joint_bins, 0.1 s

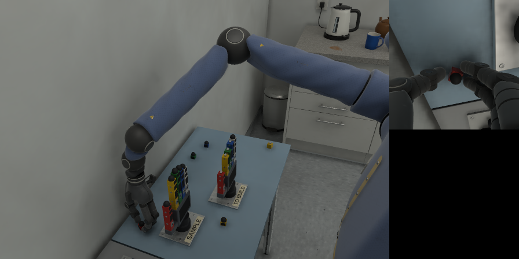R joints 107 -2 -125 82 -51 24 6, 789 200 24, -5 10 -99, -99 14 6, 26, tips 0 -25 176, 15 19 177, -15 27 178. Torso joints 631. Base. Camera 176 768 941, 45 -70 -55, -85 -52 -4

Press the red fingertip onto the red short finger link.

129 129 133 128 120 128 148 83 128 129 128 128 127 129 128 127 128 128 128 128 128
